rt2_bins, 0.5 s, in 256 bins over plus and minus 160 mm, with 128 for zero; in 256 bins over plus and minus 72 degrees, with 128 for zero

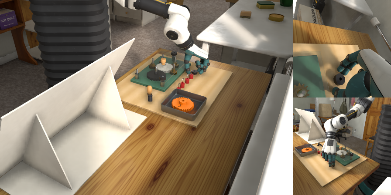R 535 -444 23, 0 0 -100, 96 27 0, 34, tips 15 22 124, 23 71 125, 7 72 125, -10 40 66, -21 39 60. Base. Camera 305 -1421 550, 3 83 -56, 100 -3 1

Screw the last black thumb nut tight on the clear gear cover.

0 128 128 128 128 128 128 203 128 134 128 128 122 128 128 121 128 128 128 128 128 128 128 128 128 128
